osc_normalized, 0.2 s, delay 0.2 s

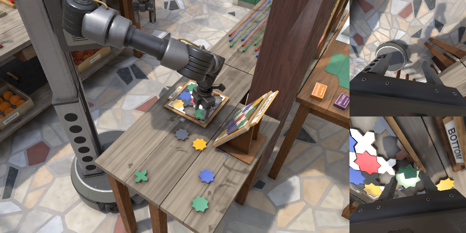R 490 -248 857, -5 -2 -100, 36 -93 0, 60. L 319 379 983, 0 0 -100, 95 -30 0, 80. Base. Camera 192 -1136 1879, 13 65 -75, 98 -19 0

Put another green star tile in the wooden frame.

[-0.003, -0.001, -0.004, 0.008, -0.012, 0.003, 0.13, 0.000, 0.000, 0.000, 0.000, 0.000, 0.000, -0.45, 0.000, 0.000, 0.000]
